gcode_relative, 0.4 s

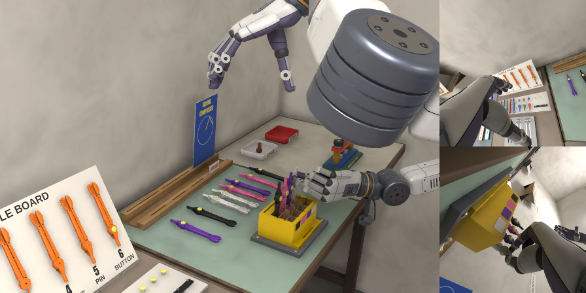R 429 -289 124, 93 -33 15, 33 94 2, 0, tips 15 38 124, 16 58 126, 6 45 64, -10 43 56, -22 42 52. L 523 20 432, 0 0 -100, -100 0 0, 96, tips 15 12 123, 21 -106 124, 4 -106 125, -13 -107 122, -28 -104 102. Base. Camera 444 787 643, 15 -91 -39, -98 -18 4

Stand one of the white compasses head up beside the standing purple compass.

T1 G91 G1 X0.0 Y0.1 Z-0.3 A0.0 B0.0 C0.0 S2.2
T1 M100 (thumb) -1.1 -10.5 2.7
T1 M100 (index) -1.3 10.5 3.3
